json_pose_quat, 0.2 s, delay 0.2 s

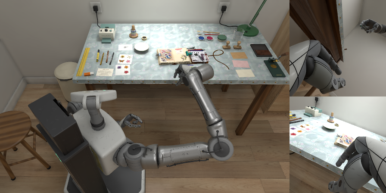R 537 -91 844, -17 33 -93, 63 76 16, 24, tips 14 23 135, 16 79 136, 6 47 80, -11 44 71. L 330 3 518, 26 -96 11, -85 -28 -44, 2, tips 16 -37 134, 17 -64 136, 7 -47 80, -11 -44 71. Camera -190 -584 1666, 46 48 -75, 71 -70 0
{"right": {"position": [0.537, -0.091, 0.844], "rotation": [0.138, -0.317, -0.929, -0.133], "gripper": 0.024, "thumb": [0.014, 0.023, 0.135], "index": [0.016, 0.079, 0.136], "middle": [0.006, 0.047, 0.080], "ring": [-0.011, 0.044, 0.071]}, "left": {"position": [0.330, 0.003, 0.518], "rotation": [0.307, 0.423, -0.516, 0.679], "gripper": 0.002, "thumb": [0.016, -0.037, 0.134], "index": [0.017, -0.064, 0.136], "middle": [0.007, -0.047, 0.080], "ring": [-0.011, -0.044, 0.071]}}

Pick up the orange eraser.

{"right": {"position": [0.509, 0.018, 0.865], "rotation": [0.150, -0.298, -0.937, -0.101], "thumb": [0.014, 0.022, 0.135], "middle": [0.006, 0.047, 0.081], "ring": [-0.011, 0.044, 0.072]}, "left": {"position": [0.330, 0.004, 0.518], "thumb": [0.016, -0.037, 0.135]}}
